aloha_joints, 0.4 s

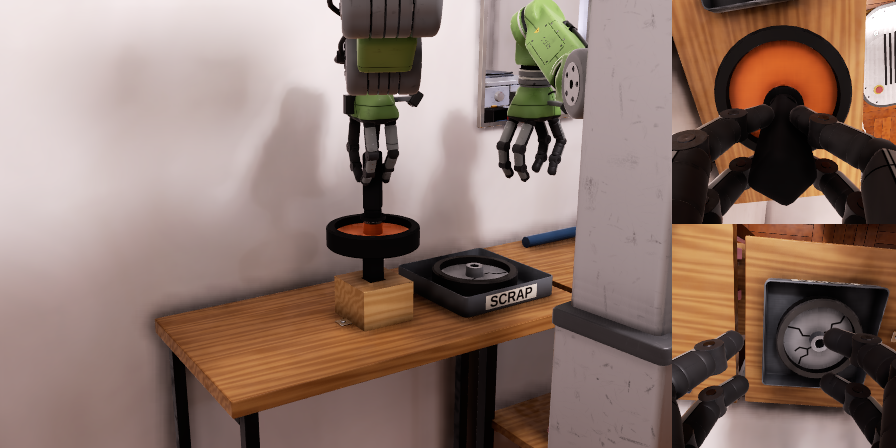R joints 31 -2 50 62 126 141 4, 460 -428 969, 0 0 -100, -1 100 0, 55, tips 18 -35 147, 18 36 147, -18 35 147, -18 -35 147. L joints -36 41 10 53 133 130 154, 546 -134 987, 0 0 -100, -97 26 0, 10, tips 18 11 147, 18 -15 147, -18 -12 146, -18 13 147. Torso joints 823. Base. Camera -495 673 1274, 79 -55 -27, -58 -82 -2
[-0.620, 0.713, 0.172, 0.922, 2.318, 2.268, 2.681, 0.08, 0.018, 0.011, 0.147, 0.018, -0.015, 0.147, -0.018, -0.012, 0.146, -0.018, 0.013, 0.147, 0.546, -0.042, 0.867, 1.090, 2.192, 2.457, 0.067, 0.44, 0.018, -0.035, 0.147, 0.018, 0.036, 0.147, -0.018, 0.035, 0.147, -0.018, -0.035, 0.147, 0.823, 0.000, 0.000, 0.000]

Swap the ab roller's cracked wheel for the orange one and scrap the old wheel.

[-0.620, 0.680, 0.252, 0.864, 2.334, 2.246, 1.851, 0.00, 0.018, -0.011, 0.134, 0.018, 0.021, 0.125, -0.018, 0.023, 0.125, -0.018, -0.027, 0.123, 0.546, -0.043, 0.868, 1.090, 2.192, 2.458, 0.066, 0.43, 0.018, -0.035, 0.147, 0.018, 0.036, 0.147, -0.018, 0.036, 0.147, -0.018, -0.036, 0.147, 0.823, 0.000, 0.000, 0.000]
